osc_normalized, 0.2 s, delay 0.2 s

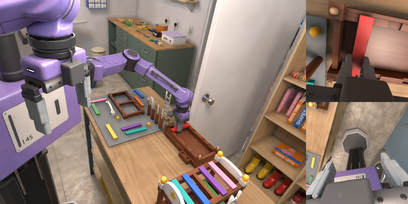R 348 -90 544, 0 0 -100, 0 -100 0, 94. L 435 565 74, 0 0 -100, 84 -55 0, 21. Base. Camera 624 -317 793, -32 78 -54, 90 43 10

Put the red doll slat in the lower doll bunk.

[0.000, 0.000, 0.000, 0.000, 0.000, 0.000, -1.00, 0.000, 0.000, 0.000, 0.000, 0.000, 0.000, 0.75, 0.000, 0.000, 0.000]
